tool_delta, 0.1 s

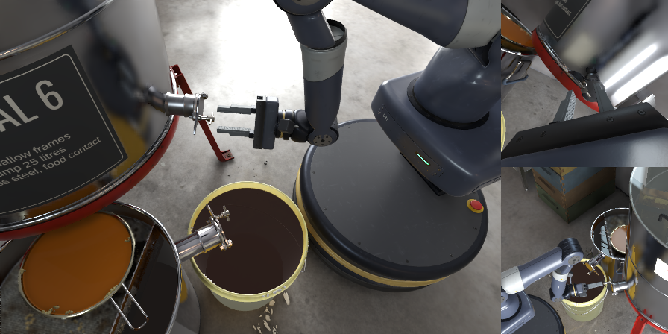R -42 488 464, -100 0 7, 3 -89 46, 37. Camera 1037, 3 82 57, 100 -4 0

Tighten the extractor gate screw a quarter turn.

R499500516501500502500
